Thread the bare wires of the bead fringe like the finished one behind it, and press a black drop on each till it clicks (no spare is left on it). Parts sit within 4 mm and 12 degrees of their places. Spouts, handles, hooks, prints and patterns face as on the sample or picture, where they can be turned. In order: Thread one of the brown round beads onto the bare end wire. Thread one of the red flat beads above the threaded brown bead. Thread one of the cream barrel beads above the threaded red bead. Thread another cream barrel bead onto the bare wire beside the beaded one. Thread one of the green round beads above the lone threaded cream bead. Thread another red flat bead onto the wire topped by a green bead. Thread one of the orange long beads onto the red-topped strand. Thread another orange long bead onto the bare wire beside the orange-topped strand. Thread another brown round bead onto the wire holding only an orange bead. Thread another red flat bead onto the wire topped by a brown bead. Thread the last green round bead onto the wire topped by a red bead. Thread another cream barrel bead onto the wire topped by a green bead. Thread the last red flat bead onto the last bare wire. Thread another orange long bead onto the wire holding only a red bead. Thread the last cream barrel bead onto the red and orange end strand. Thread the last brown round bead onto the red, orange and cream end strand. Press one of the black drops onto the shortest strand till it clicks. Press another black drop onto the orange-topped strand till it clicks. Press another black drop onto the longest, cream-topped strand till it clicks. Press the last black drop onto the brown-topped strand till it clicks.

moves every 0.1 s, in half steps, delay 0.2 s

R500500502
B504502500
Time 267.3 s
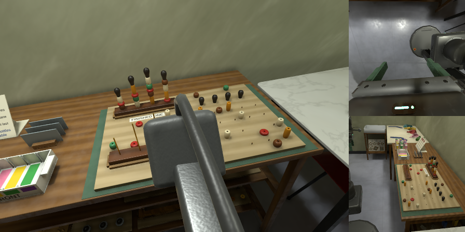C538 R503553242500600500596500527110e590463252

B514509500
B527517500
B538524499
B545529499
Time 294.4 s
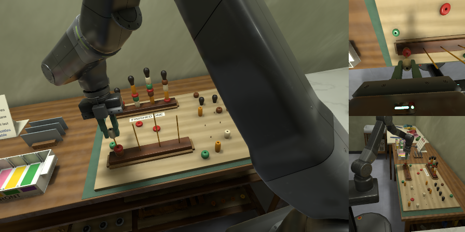C538 R441601359503599486598500518022e495489314

R502528500
R502538498
R502542498
R504532499500500502500
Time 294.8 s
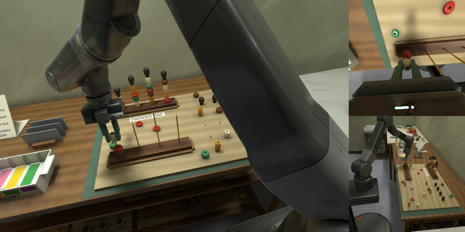C538 R441607359503599486598500518022e493491315

R504516499500500502512
R502504500
hold
hold
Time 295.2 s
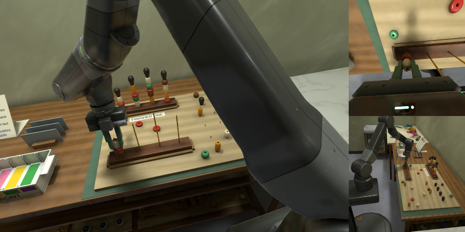C538 R441613359502599486598500518022e491494317

hold
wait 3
R502490500500500500503
R500476502
R504460509498502498500
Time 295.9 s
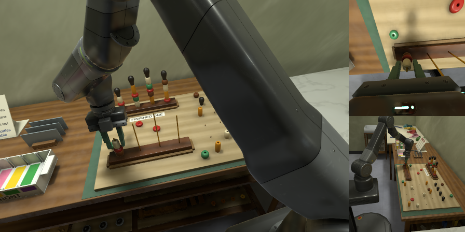C538 R441613359502599486598500518034e490494317

R509446523496504499500
R528448533494502499500
R553464537492502500500
R578480536489500498500
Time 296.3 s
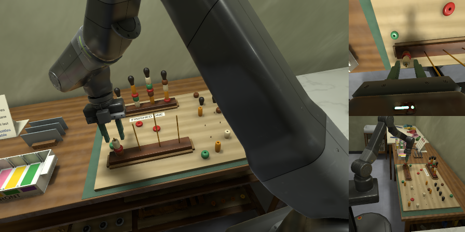C538 R442605361503599485599500517037e493492317

R595494530489500498500
R602504524489500498500
R603508520489500496500
R604510518489500496500
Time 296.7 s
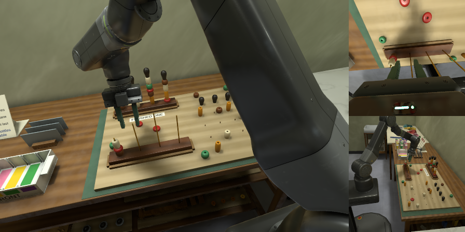C538 R457600369503597478599501516037e501489322

R606510515489500498500
R606510515489502498500
R605512513491502496500
R605512511491500496500
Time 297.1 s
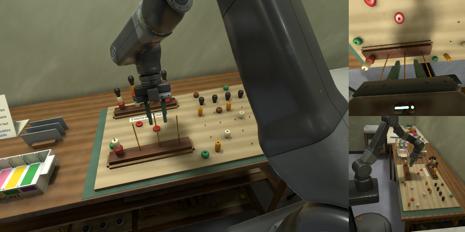C538 R480603373504595469599501516037e511487328

R605512509489498498500
R604512507489498498500
R605514503489498496500
R605518501489498496500
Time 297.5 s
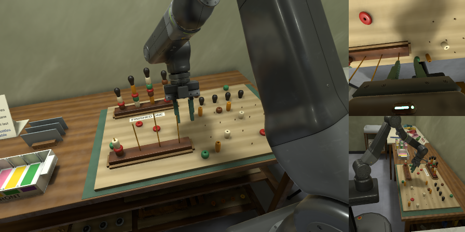C538 R502605376506592462599501516037e520486334

R603520501489498498500
R594528499491498498500
R580538500493498497500
R555540500495498497500
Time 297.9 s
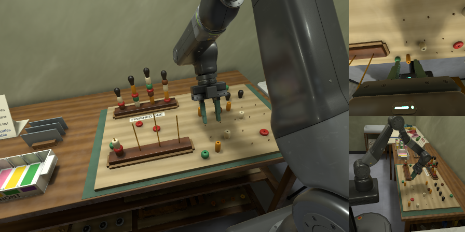C538 R525609376507589454599501517037e529488342

R526534498
R508522498
R502508498500500500500
R500500498
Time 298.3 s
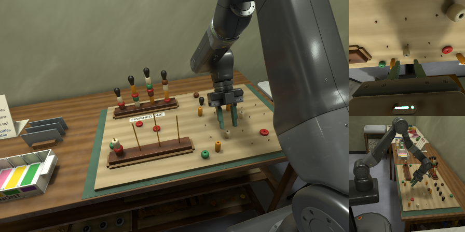C538 R538618377509587451598500518037e533493349

hold
hold
R500508498
R498524498
R498534498
